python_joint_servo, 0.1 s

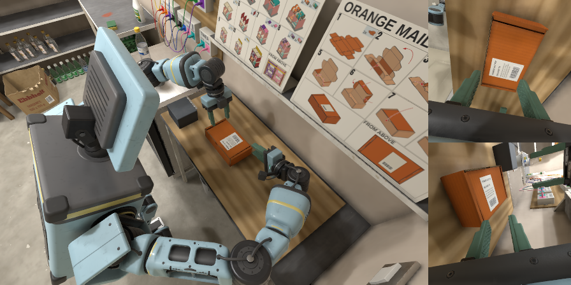R joints 132 47 -112 74 -6 63 -1, 607 -179 1016, 1 94 -35, 0 35 94, 30. L joints 132 12 -77 73 102 -95 155, 556 -2 1066, 1 -24 -97, 100 1 1, 60. Torso joints 365. Base. Camera 235 -457 1713, 30 47 -83, 83 -55 -1
right.servo_j([2.303, 0.814, -1.948, 1.292, -0.107, 1.097, -0.026])
right.gripper.move(0.030)
left.servo_j([2.299, 0.212, -1.339, 1.269, 1.788, -1.667, 2.701])
left.gripper.move(0.060)
torso.move(0.365)
base.move(0.000, 0.000, 0.000)

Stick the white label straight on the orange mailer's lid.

finish()
